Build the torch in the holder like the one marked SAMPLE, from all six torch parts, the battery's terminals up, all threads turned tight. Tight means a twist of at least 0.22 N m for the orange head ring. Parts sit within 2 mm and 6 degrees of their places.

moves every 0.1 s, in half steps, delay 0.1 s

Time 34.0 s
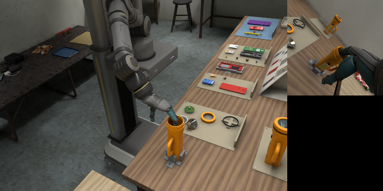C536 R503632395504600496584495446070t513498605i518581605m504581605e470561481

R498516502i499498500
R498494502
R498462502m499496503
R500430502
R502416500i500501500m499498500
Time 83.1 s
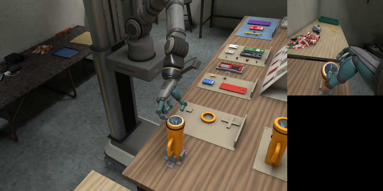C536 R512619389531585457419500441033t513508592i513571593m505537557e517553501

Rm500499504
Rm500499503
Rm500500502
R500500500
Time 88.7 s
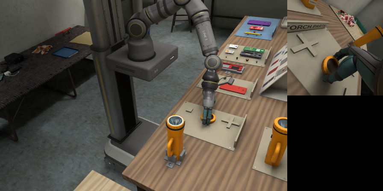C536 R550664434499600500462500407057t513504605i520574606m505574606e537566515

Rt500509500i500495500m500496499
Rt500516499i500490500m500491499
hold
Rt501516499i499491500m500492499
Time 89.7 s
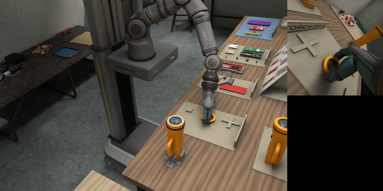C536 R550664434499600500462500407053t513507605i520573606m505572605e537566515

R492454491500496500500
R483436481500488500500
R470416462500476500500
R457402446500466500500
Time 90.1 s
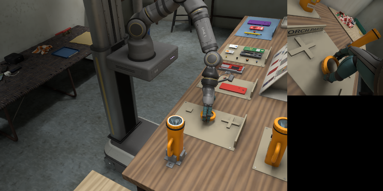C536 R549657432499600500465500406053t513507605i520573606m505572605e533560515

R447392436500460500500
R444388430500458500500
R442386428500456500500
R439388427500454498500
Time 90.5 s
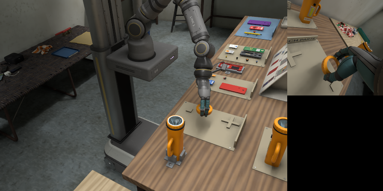C536 R541640423499600500485500401053t513507605i520573606m505572605e518549509

R435396421500452500500
R429404414500452500500
R422422405500450500500
R417440398500450500500
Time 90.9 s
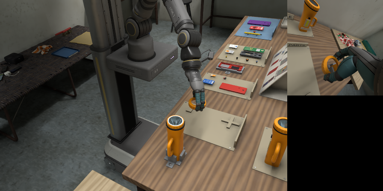C536 R531624410499600501511501401053t513507605i520573606m505572605e501544502

R412462395500452498500
R415480398498454498500
R427494415498464498500
R443502436498472498500
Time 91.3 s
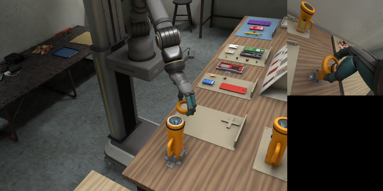C536 R518618394500600501536501407053t513507605i520573606m505572605e488550489

R466504463
hold
hold
Rt502516498i499491499
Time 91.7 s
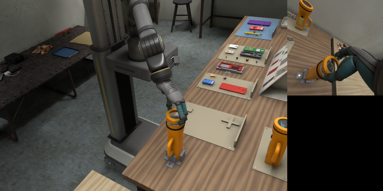C536 R512619388500600500545500411053t513507605i520573606m505572605e485554485

hold
R500500500
hold
hold
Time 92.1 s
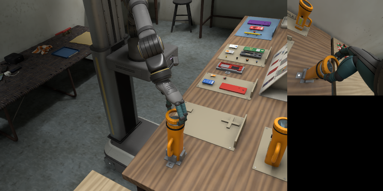C536 R512619388500600500545500410053t514506604i520573605m505572605e485554485

R502500500
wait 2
R503510504
R501518506
R501524506
R501524504500506502500
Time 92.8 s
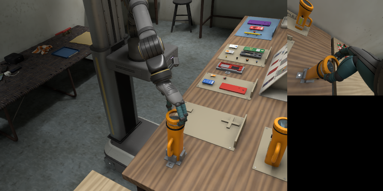C536 R512620388500600500545500411053t514506604i520573605m505572605e485554485

R500520502502540502500
R502512502502578502500
R502504502500612500500
R502502502498628500500
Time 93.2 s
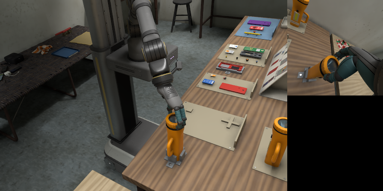C536 R512623389500600501523501403053t513507604i520573605m505572605e494553487

R502500500498634502500
R504498497498634502500
R504498497499634504500
R504498497497628505500t501512499i499493500m500494499
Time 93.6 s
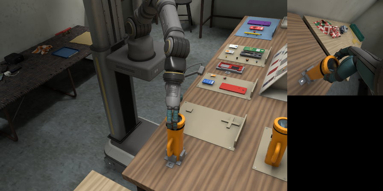C536 R512623389501600501454502411053t513507604i520573605m505572605e512561488

R504500501498596502500t500504500i500498500m500498500
R502500502498550502500t500499500i500501500m500501500
R500500502500482500500i500502500m500502500
R498500500500424500500t501499500i500502500m500502500
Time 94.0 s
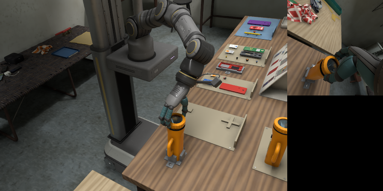C536 R513623388500600500418500443056t512505604i520574605m505573605e515572482

R500500500502382500500t501498500i500503500m500502500
R500502502502360500500t500497500i500503500m500503500
R500502502500352500500m500502500
R502500500498348498500m500501500
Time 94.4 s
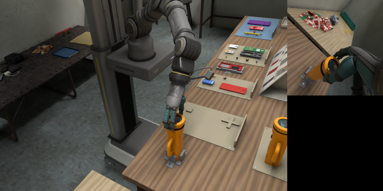C536 R513624388500600502464502407061t513502604i520577605m505576605e507557488

R502496500498346498500
R502492498498346498500
R501488496497346496500i500499500
R501488496497350494500t500503500i500497500m500498500
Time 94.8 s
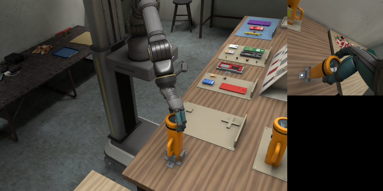C536 R513625389497600502545503411063t513501604i520577605m505577605e484557483

R497490496499382492500t500506500i500494500m500495500
R494494499499428494500t500501500i500494500m500495500
Rt499501500i500499500m500498500
R498498500500494498500t499506500i500498500m500498500
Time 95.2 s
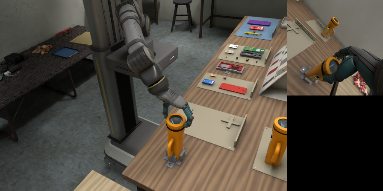C536 R513623388499600500588501452056t514503604i520572605m505573605e478568475

R500498500500536500500t500514500i499495501m500496500
R502500500500584500500t500519499i499492500m500493499
R500502502500624502500
R498502502500644500500t501517498i499491499m500491498
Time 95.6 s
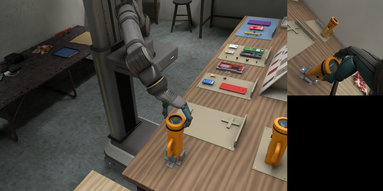C536 R513623388499600501575501434053t513506605i520571606m505573605e480560480

R496502501498650500500m500491499
R496500499498652500500
R497498496498652500500
R497498496496654503500
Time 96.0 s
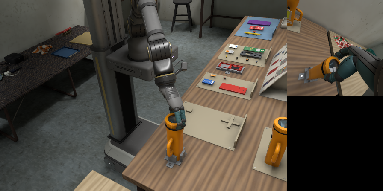C536 R513624389500600502505502400053t513506604i520571605m505573605e500554488

R499496496497650505500
R500496498497646507500t501516499i499492500m500492499
R502498500497616505500t500508500i500496500m500496500
R505498503499574504500t501500500i500501500m500500499
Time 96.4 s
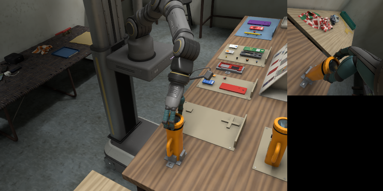C536 R512624388501600501425501433053t513506604i520571605m505573605e515569484

R503498504498510502500t500499500m500501500
R500498502500446502500t500499500i500502500m500502500
R500498500500396500500t500498500i500502500m500502500
R500502502502366500500t500497500i500504500m500503500
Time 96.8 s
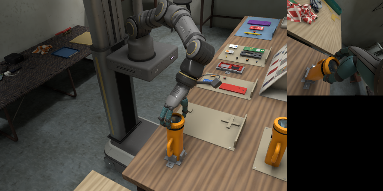C536 R513623388500600500427500432057t513504604i520573605m505575605e515566486

R501504504502352498500t500497500m500502500
R503502504500348500500m500501500
R502498502498346498500
R504492499498346498500
